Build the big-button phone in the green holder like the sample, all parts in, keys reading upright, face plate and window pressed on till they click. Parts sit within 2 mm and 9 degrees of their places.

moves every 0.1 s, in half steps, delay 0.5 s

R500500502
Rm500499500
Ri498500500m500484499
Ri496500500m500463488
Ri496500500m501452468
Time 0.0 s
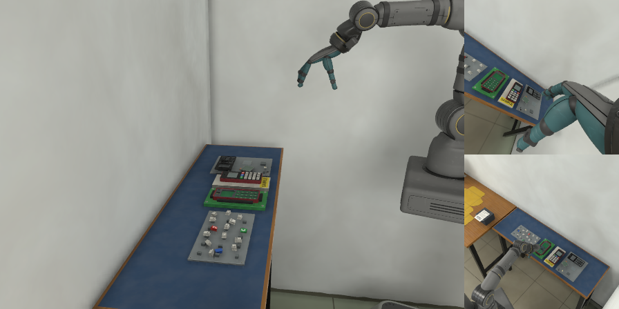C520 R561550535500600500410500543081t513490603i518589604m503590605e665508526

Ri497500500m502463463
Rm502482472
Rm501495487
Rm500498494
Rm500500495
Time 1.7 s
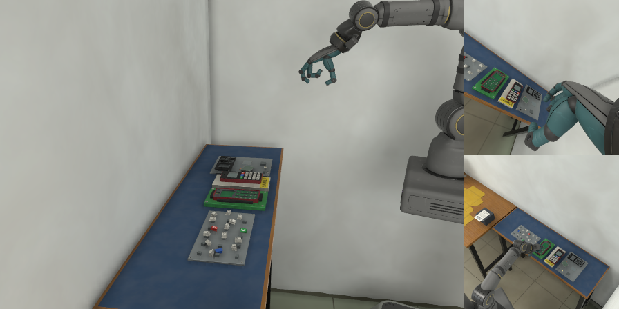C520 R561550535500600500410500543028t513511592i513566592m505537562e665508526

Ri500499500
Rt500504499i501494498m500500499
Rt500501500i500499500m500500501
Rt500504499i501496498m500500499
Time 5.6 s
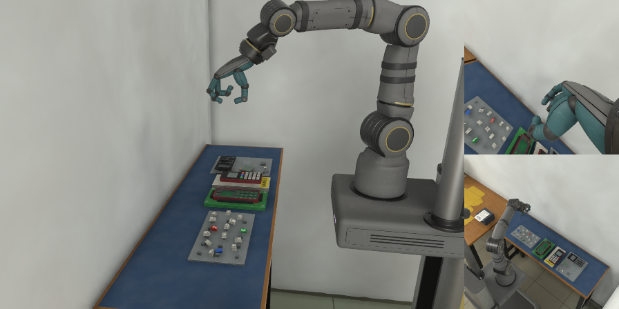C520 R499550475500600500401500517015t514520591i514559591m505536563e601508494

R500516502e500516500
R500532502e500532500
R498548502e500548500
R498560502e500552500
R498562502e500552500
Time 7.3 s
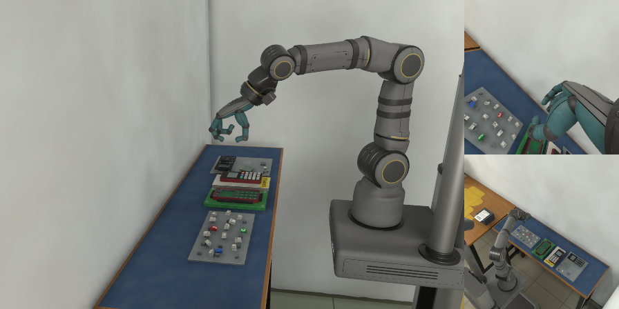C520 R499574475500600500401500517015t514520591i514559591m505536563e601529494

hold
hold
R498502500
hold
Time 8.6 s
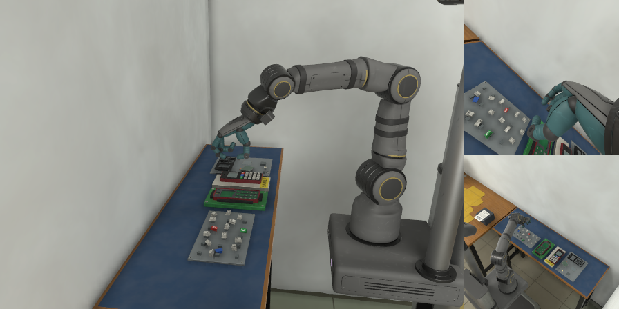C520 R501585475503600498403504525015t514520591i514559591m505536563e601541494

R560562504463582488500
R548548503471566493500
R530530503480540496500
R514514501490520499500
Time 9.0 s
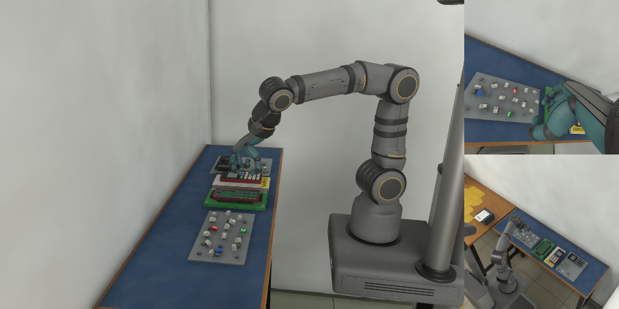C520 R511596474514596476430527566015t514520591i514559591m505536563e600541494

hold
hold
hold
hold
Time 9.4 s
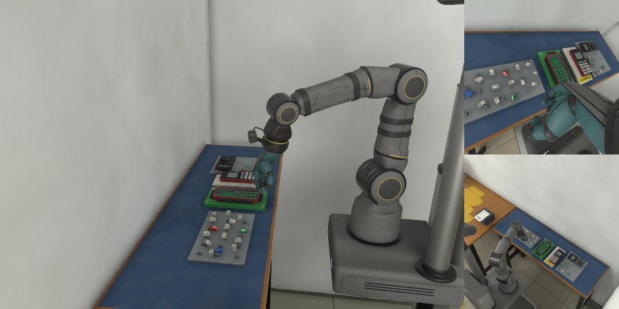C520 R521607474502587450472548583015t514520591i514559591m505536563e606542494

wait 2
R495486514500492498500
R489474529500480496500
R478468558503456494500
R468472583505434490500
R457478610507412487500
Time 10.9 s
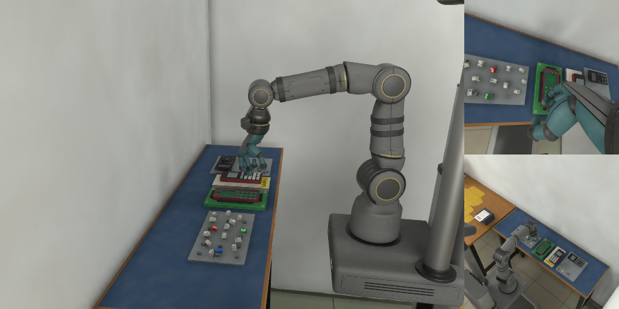C520 R515602498537585463437552558015t514520591i514559591m505536563e594542496

R462504635520386506500
R467508625517394508500
R473510610515408510500
R480514582511430509500
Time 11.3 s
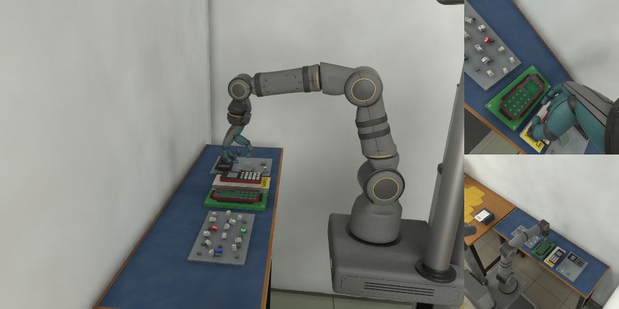C520 R508602522552585504415551511015t514520591i514559591m505536563e581544498

R486518557507450507500
R491514529504472504500
R495510512
hold
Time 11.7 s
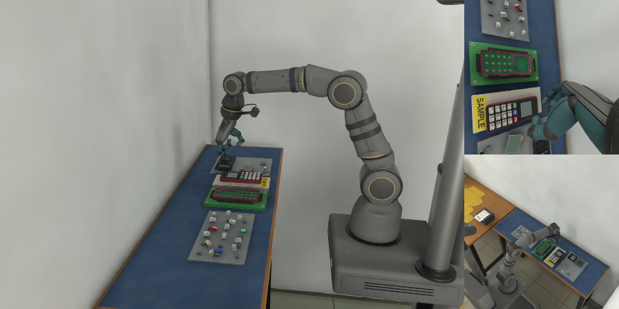C520 R501603546534584543423551462015t514520591i514559591m505536563e573547504

hold
hold
hold
hold
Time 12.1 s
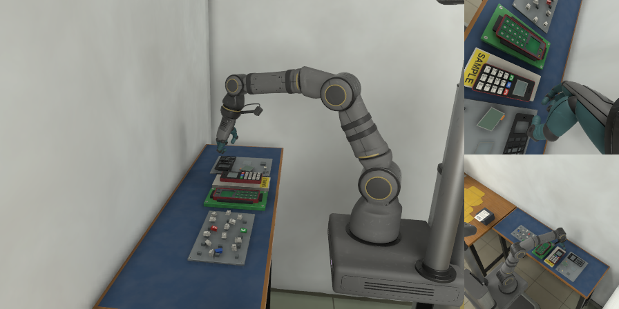C520 R497605558514583555437550440015t514520591i514559591m505536563e571549509

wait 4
R500498500
hold
hold
R509486507494498499500t499494500i499506500
R522474516484496496500t498489501i499511500
R549476537467494493500
R565498555447492489500
R567546559429490485500t499498500
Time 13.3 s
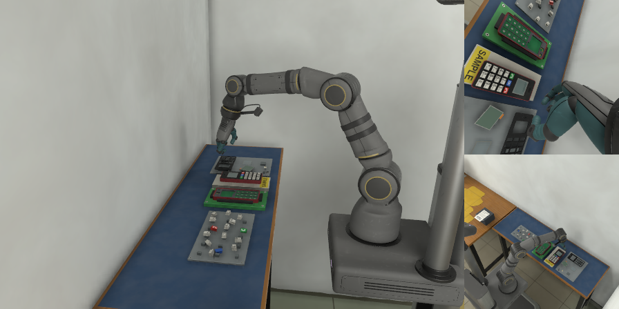C520 R497606558512582555438550439015t514520591i514559591m505536563e571549509

R553590552418488480500
R536614540420488478500
R523614530428488477500t501500500
R514594519444490480500
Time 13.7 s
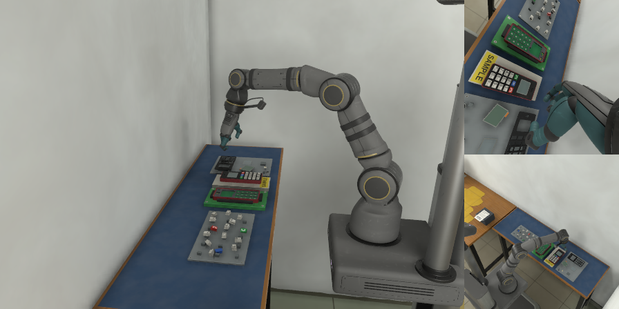C520 R502602561513588546441544433030t512510591i513569592m505536563e571550511

R509574511459494486500
R506544505477496492500
R504522500
hold
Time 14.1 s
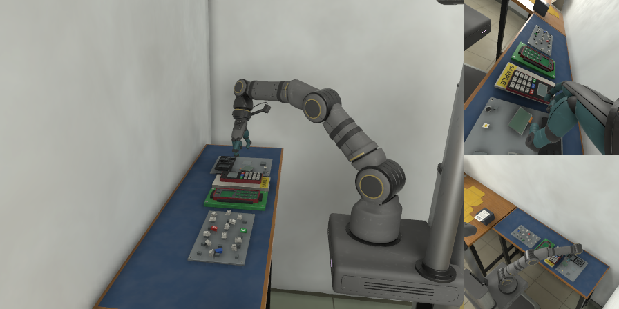C520 R510616568522597505449516415031t512509591i513570591m505536563e564563529

hold
hold
hold
hold
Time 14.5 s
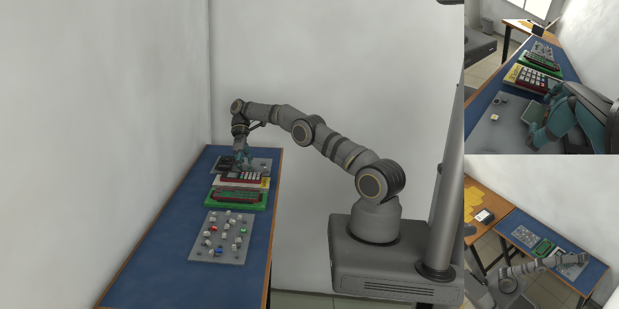C520 R512627569530594485453501412031t513509591i513570591m505536563e559586542

hold
R502504500
R506508499
R508510497
R508508497
R504506498
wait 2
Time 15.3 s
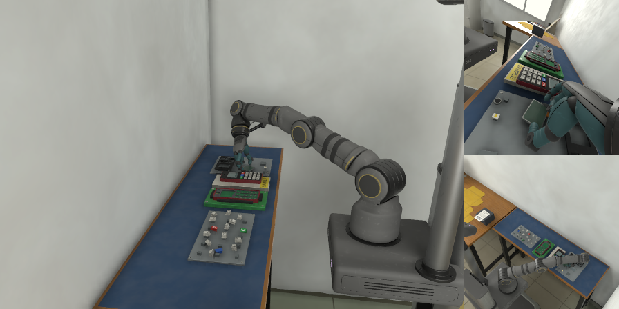C520 R513628569530594484454500411031t513509591i513570591m505536563e559587542

hold
Rt500502499i500497500
Rt500504499i500495500
hold
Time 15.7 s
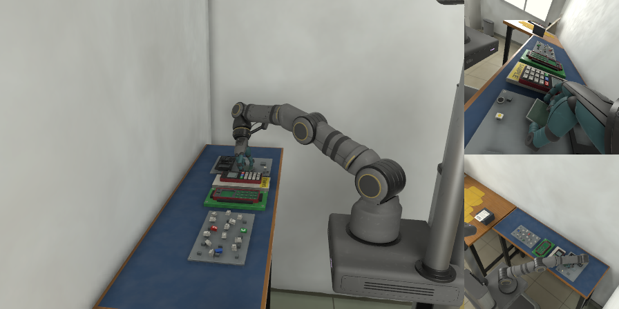C520 R514630569530594484453500411031t513509591i513570591m505536563e560584542

Rt501505500i501495500
Rt500501500i500499500
Rt500503500i500497499m500500498
Rt500503499i500496499m500500497
Rt501504499
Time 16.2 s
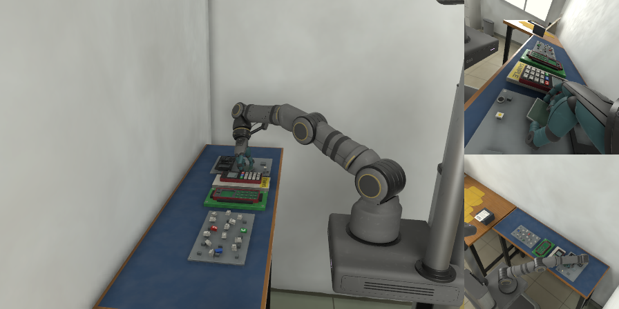C520 R514630569530594484453500411028t513511591i513568591m505536563e559584542

Rm500500497
Rm500500497
Ri501496499
Rm500500497
R500498498
R497488492504506498500
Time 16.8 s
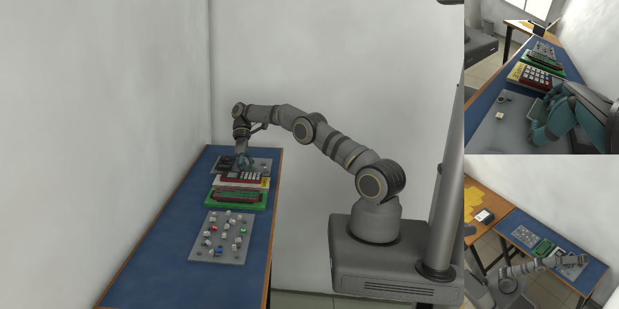C520 R514630569530594484453500411025t513513590i513565591m505537560e559584542

R495476485511514495500t499504499m500501498
R490468475519530490500
R489466469524544484500
R485470464528554479500
R485472464526558477500
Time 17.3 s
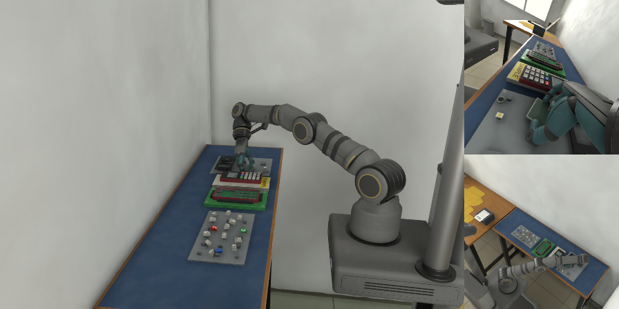C520 R514630569530594484453500411025t514514590i514565591m505537556e560584542

R484476462525560474500
R484478460521560474500
R484480460517562474500
R482482458515562473500
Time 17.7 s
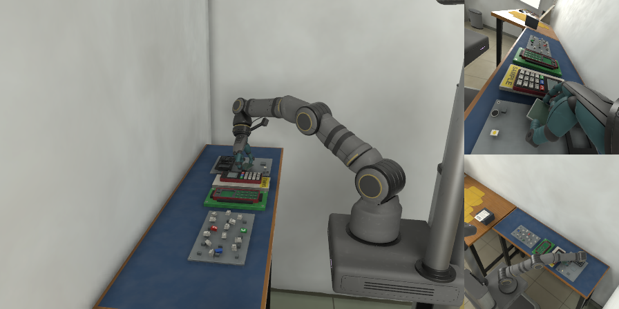C520 R513626566533594488442510419025t513514590i514565591m505538554e561573536

R482486458511564475500
R482490456508564477500
R484494456504568480500
R484496456502570484500
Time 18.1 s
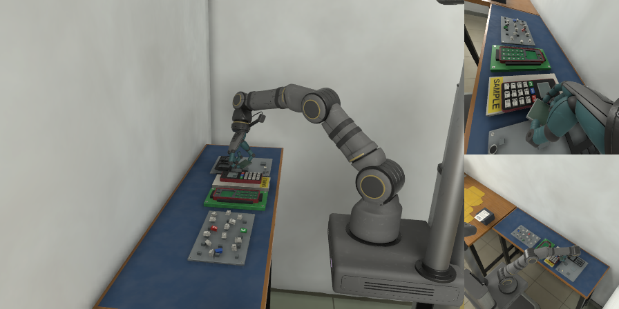C520 R510622559542590488421530446025t513514590i514565591m505538554e563562526

R484496454501572490500
R484498454501572494500
R487498452502572498500
R487500452504574500500
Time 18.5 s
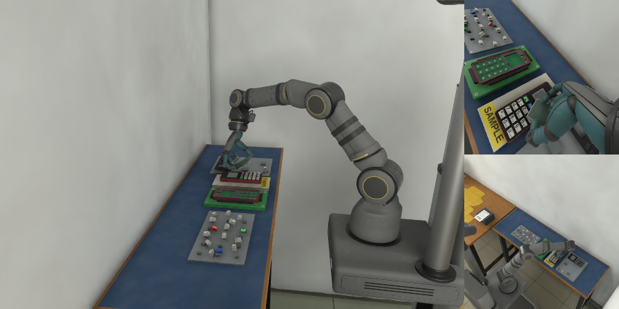C520 R508619552549584477413545479025t513514590i514565591m505538554e564557518

R487500452508574505500
R489500453511574507500
R489502453515574512500
R491504451517574512500
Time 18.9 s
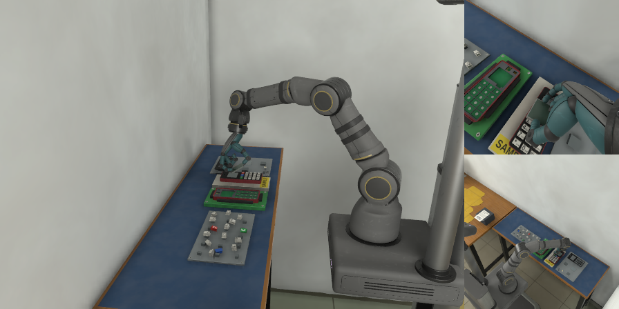C520 R505618544542581459416552516025t513514590i514565591m505538554e567553512

R489506451521574512500
R489508451525572511500
R489510451529572509500
R487512450531570507500
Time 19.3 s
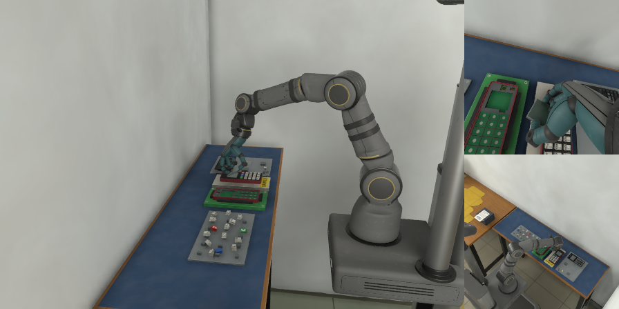C520 R502619535521583448430549551025t513514590i514565591m505538554e575547505

R487512450534570505500
R484514454534570503500
R488518461532562501500
R489520471526552499500
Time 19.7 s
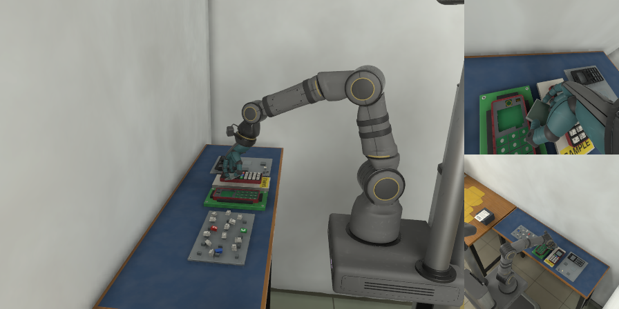C520 R500620527494589455456538581025t513514590i514565591m505538554e585543498

R494516483518534498500
Rt501502500i500496499
Rt501501500i500497499m500500501
Rm500499502
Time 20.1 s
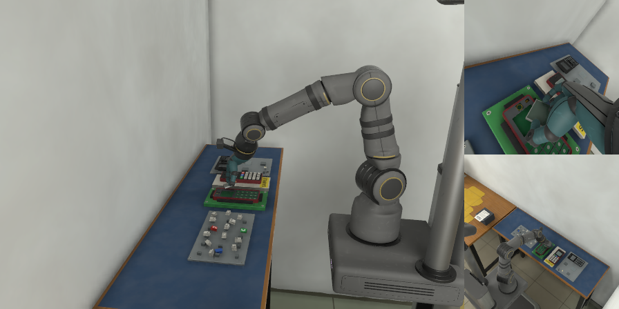C520 R497622519477595478491520598024t513514590i514565591m505538554e585543494

hold
hold
hold
hold
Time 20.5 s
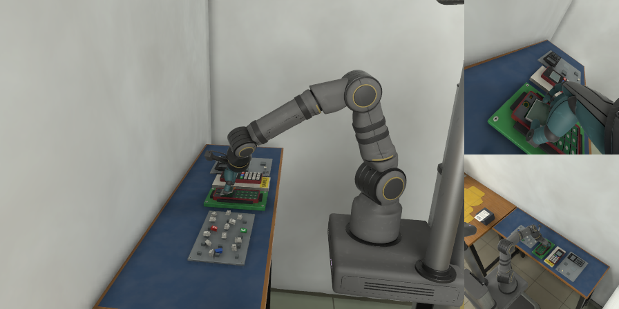C520 R496625516475597496515508599025t513514590i514565591m505538554e577545490

hold
R500504502497498490500e489506491
R500508502494494481500
R500512502494494481500
R500510502
R500506504498500496500
R498502504
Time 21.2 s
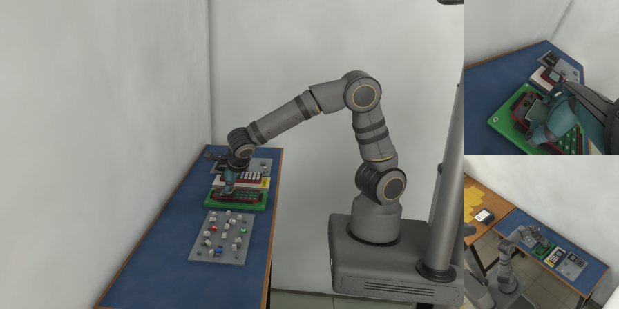C520 R496625516475597497515507599024t514514591i513565591m505537556e577545490

R495502508
R493502509
R493502509
hold
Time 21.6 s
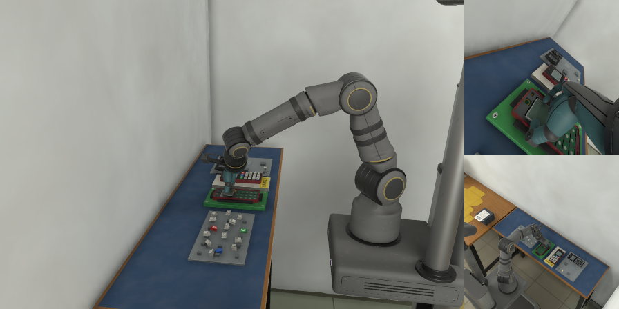C520 R496627516483598493513509599024t514514591i513565591m505537556e574547489

hold
R500500502t499503499i500498500m500500501
hold
hold
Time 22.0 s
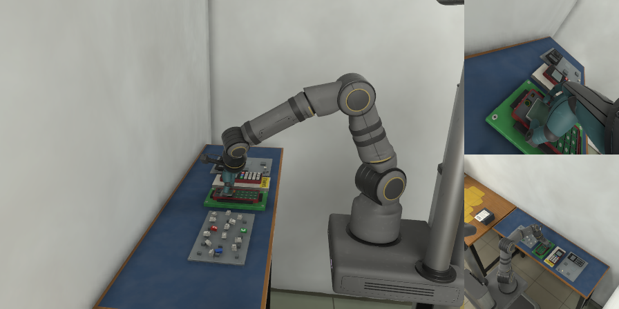C520 R496627517484599493514509599025t514513591i513565591m505537556e574547489

hold
R500500502
hold
hold
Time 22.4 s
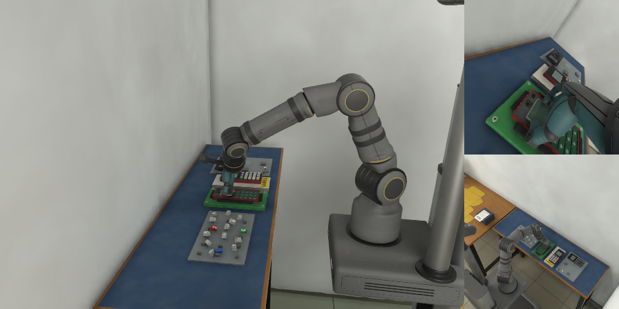C520 R495627517484599493514509599025t514513591i513564591m505537556e573547489

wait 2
Rt500501499i500499500
Rt500499500i500501500
hold
Rt499498500i500502500
Rt499497500i500503500
Rt499498500
Rt500499500i499504500
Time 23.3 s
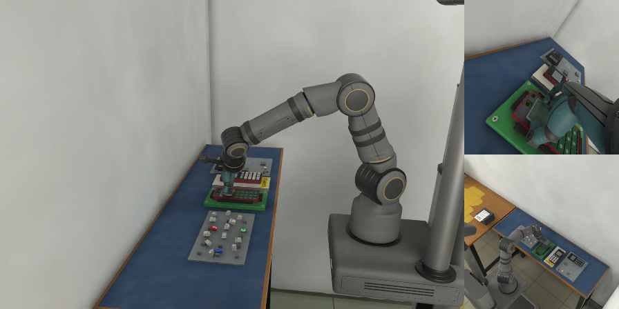C520 R495627517484599493514509599025t513513591i513564591m505537557e573547489

hold
Ri499505501
hold
hold
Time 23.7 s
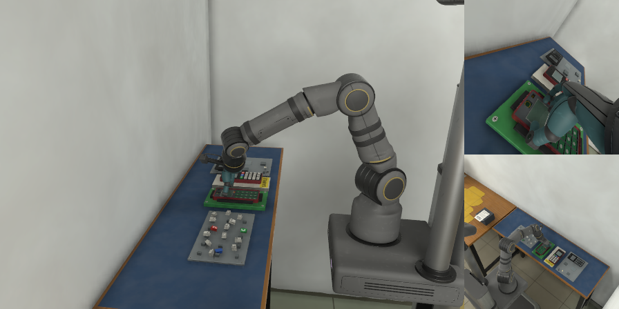C520 R495627517484599493514509599027t513511591i514564591m505537557e573547489

R507488515t501504499i500498501m500500505
R515476530500500500500t502510499i501492501
R534470558502500502500t502513500i501489501
R550474579504502504500i501488500m500500502
R568484605505502507500i501495500
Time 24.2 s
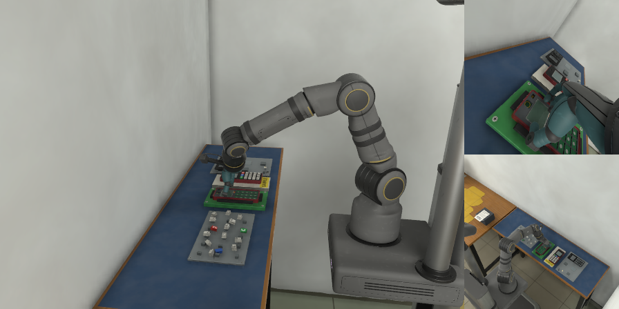C520 R495627517484599493514509599029t512510591i513567590m505537557e573547489

R578490620507502507500t500503500i500495500
R586496629507502507500t500503500i500497500
R588498629507502507500t499495499i500497499
R588504629507504507500t500499498i501495498m500500498
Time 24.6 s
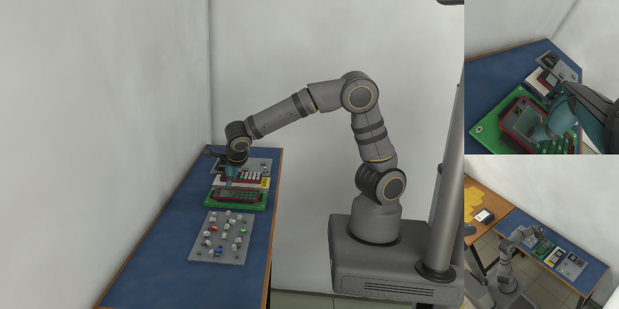C520 R499623523484598494513508599015t514520590i514559592m505537562e576546490

R586512627508504505500t500502500i500499500m500501500
R579518616508502505500t501503501
R568524601508502505500t501503501m500500501
R551528575t500500499i500499499
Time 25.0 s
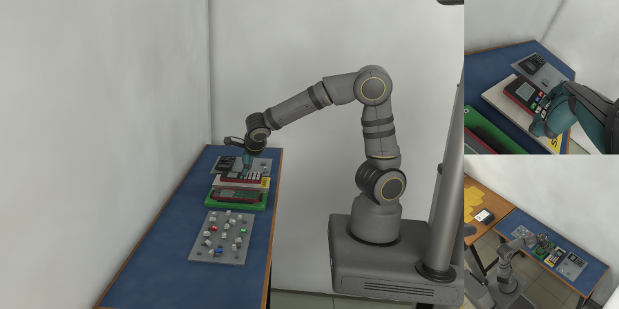C520 R510622540480598497514506599008t514525591i515554592m505536562e587543496

R535528552504502502500t500501500i500501500
R517522528t500501499i500498499
Rt500503499i500497499m500500498
Rm500500497
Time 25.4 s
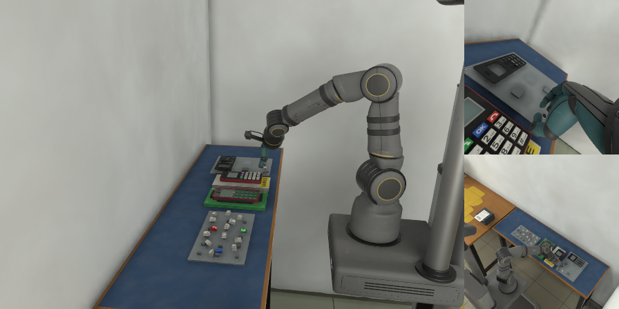C520 R525624564476597502516502599007t514525591i515552591m505537562e594542499

Rt500500501i500501501m500500501
Rt500499501m500500502
Rm500500502
hold
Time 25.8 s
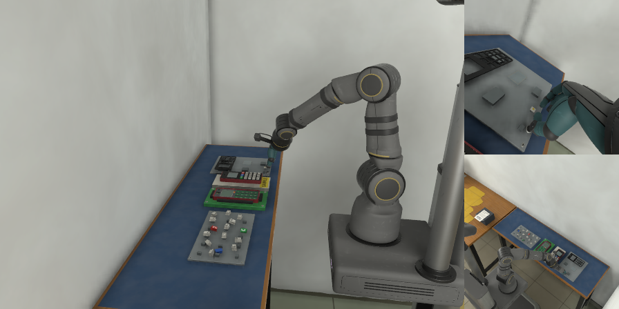C520 R531628572475597504516500599005t515526590i515551591m505536562e592542500

Ri500501500
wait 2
R494504501500502500500
R488508503500504500500
R484508502500506500500
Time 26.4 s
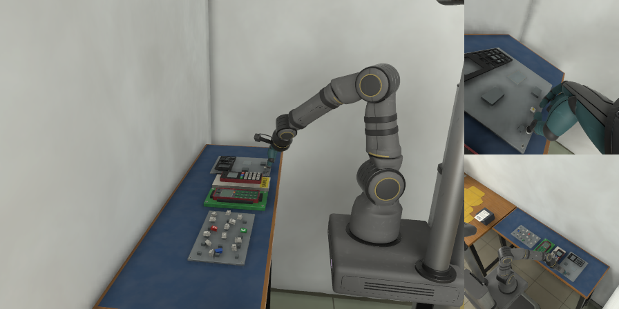C520 R531628572475597504517500599005t515527591i515552592m505536562e592542500

R484508502
hold
R494502501500502500500
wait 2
R500500500
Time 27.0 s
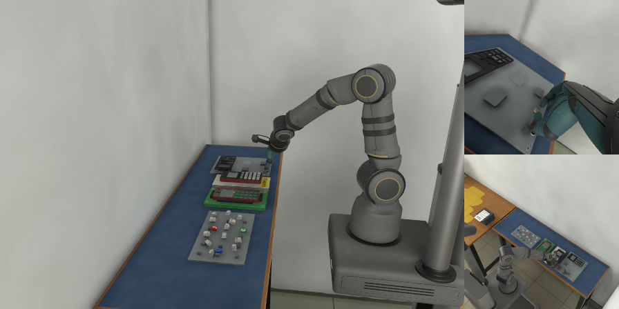C520 R530629573475597505519500598005t515527591i515552592m505536562e589543500

Rt500503500i500497500
Rt500505500i500495500
hold
Rt500504500i501495500
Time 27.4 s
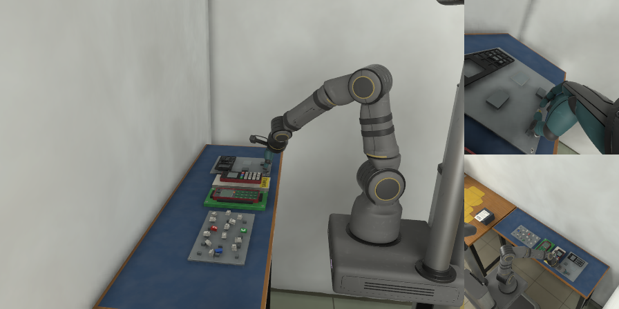C520 R529630573475597505520500598005t515527591i515552592m505536562e587543500

Ri501495500
Rt500503500i501495500
Rt500499499i500499499
Rt500501498i500498498m500500499
Rm500500498
Rt500504499i500497499m500500497
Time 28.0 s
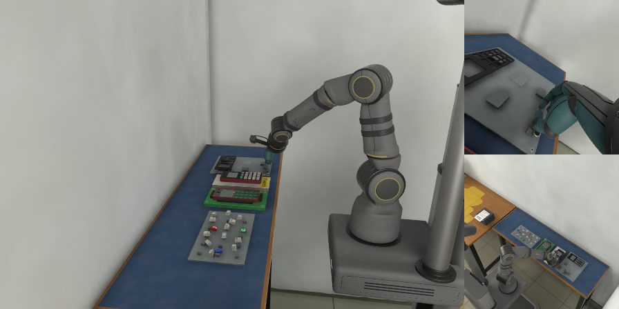C520 R529630573475597505520500598000t515531591i515548592m505536562e587543500

hold
Rt501504499m500500498
R498498500500498500500t501503499m500500498
R491484491498490500500
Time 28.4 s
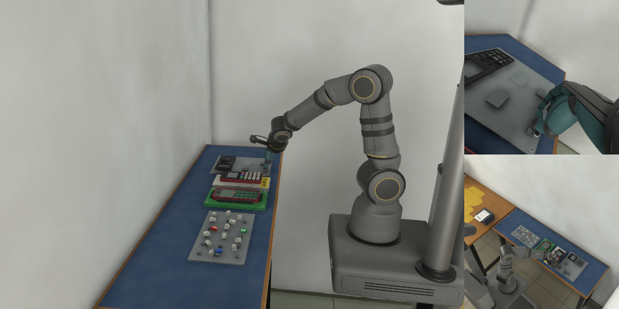C520 R529630573475597505520500598000t515531591i516545592m505536562e587543500

R478470478496476498500
R459458452491452493500
R439458430489428491500
R423466410489410487500
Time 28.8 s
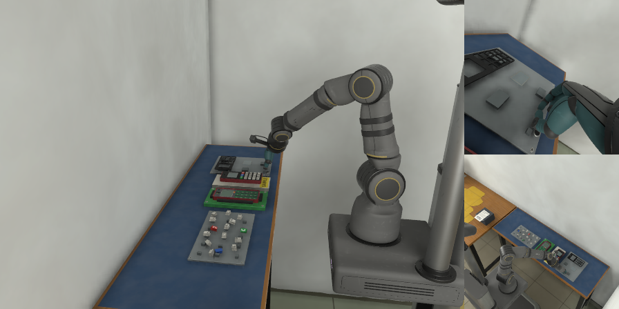C520 R529630573475597505520500598000t514531591i516545592m506536559e587543500

R414476399495402485500
R408486390503398488500
R409494388513398493500
R411500389520400500500
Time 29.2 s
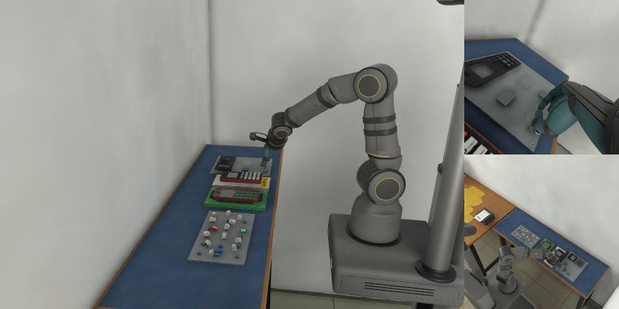C520 R526626569476597500509502600000t515531591i516545592m506537558e591542500

R416504391525404509500
R431506407523418514500
R445506424520434518500
R456506439516446518500
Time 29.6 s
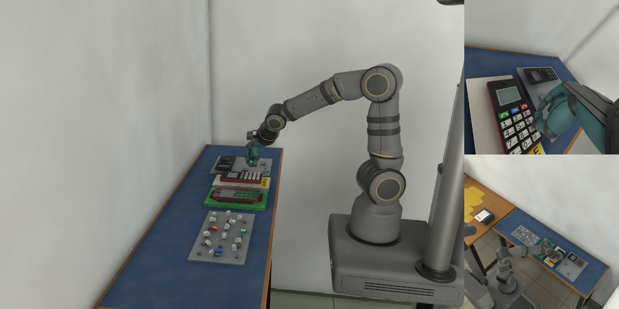C520 R513621553488598487457507590000t515531591i516545592m506536558e594542499

R463508448514454518500
R470514457511460515500
R475516467509468515500
R484514480505478511500
